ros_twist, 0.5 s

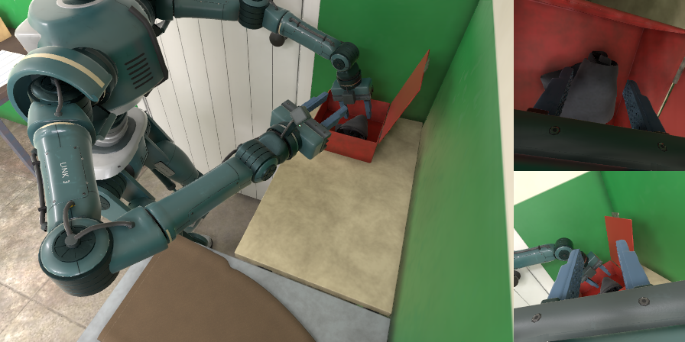R 547 -137 330, 67 74 3, 73 -66 -17, 40. L 681 163 69, 34 -1 -94, 88 -35 32, 60. Base. Camera 457 -685 752, -8 65 -75, 100 8 -4

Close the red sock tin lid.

right_twist: {linear: {x: 0.022, y: 0.015, z: -0.008}, angular: {x: -0.02, y: 0.03, z: -0.02}}
right_gripper: {position: 0.040}
left_twist: {linear: {x: -0.020, y: -0.002, z: 0.191}, angular: {x: -0.01, y: -0.02, z: -0.03}}
left_gripper: {position: 0.060}
cmd_vel: {linear: {x: 0.000, y: 0.000}, angular: {z: 0.000}}
